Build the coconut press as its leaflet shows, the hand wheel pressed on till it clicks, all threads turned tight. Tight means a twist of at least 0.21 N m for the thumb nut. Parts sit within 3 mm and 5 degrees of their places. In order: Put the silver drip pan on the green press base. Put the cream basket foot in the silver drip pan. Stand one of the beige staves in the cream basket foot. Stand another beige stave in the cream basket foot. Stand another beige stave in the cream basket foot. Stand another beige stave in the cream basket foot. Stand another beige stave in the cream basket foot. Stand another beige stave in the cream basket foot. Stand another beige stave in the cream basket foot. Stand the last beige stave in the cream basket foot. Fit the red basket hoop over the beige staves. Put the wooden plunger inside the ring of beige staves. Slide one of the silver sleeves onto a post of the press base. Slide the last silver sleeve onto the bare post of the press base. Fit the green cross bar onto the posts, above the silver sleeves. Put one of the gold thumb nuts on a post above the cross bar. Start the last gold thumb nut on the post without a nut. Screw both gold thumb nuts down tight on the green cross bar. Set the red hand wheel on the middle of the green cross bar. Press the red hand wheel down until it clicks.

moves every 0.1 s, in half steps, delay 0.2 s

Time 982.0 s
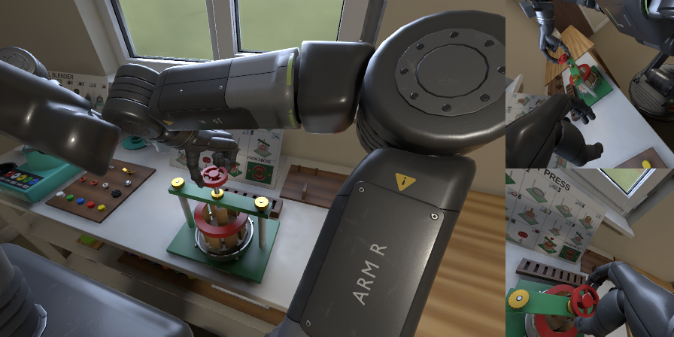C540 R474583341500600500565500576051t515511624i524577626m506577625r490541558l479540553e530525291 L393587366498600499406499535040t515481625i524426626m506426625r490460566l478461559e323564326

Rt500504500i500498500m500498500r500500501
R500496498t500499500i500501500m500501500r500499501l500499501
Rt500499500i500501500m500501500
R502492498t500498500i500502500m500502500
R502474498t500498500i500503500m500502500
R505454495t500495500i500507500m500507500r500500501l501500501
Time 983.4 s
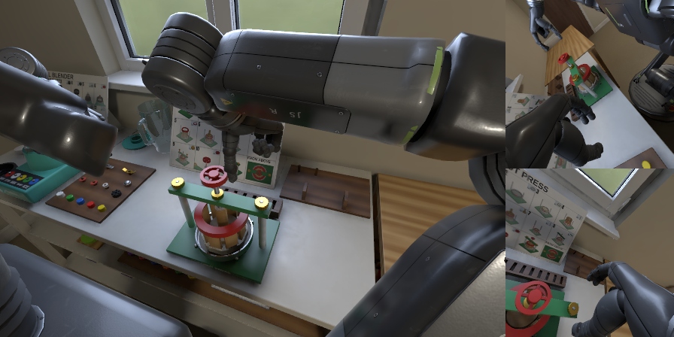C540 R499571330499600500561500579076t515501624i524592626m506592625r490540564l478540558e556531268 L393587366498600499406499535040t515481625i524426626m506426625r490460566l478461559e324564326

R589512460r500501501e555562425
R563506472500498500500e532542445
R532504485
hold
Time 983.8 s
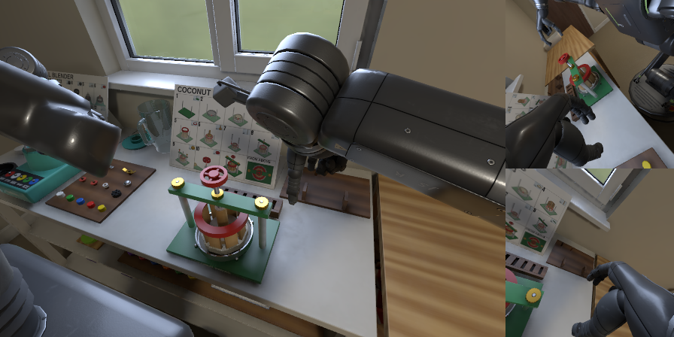C540 R521574321499600501557500582076t515501624i524592626m507592625r490540565l479540559e568544251 L393587366498600499406499535040t515481625i524426626m506426625r490460566l478461559e323564325

hold
R500498498
hold
hold
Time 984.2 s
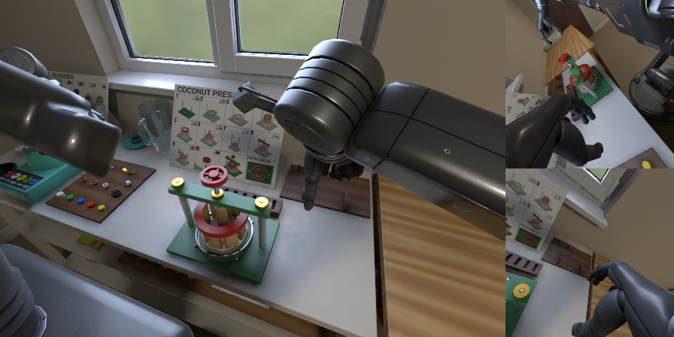C540 R523574320500600500557500582076t515501624i524592626m507592625r490540566l479540559e568545250 L393587366498600499406499535040t515481625i524426626m506426625r490460566l478461559e323564326

hold
hold
hold
R500498498
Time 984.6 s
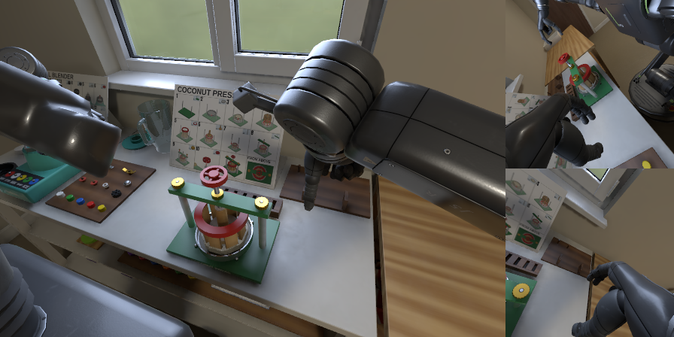C540 R523574320500600500557500582076t515501624i524592626m507592625r490540566l479540559e568545250 L393587366498600499406499535040t515481625i524426626m506426625r490460566l478461559e323564326

hold
hold
hold
hold
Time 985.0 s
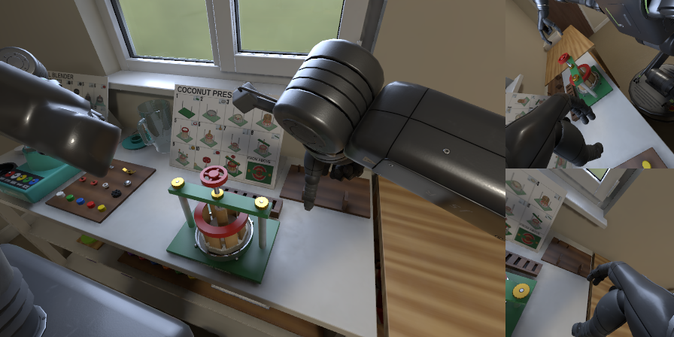C540 R523574320500600500557500582076t515501624i524592626m507592625r490540566l479540559e568545250 L393587366498600499406499535040t515481625i524426626m506426625r490460566l478461559e323564326

done
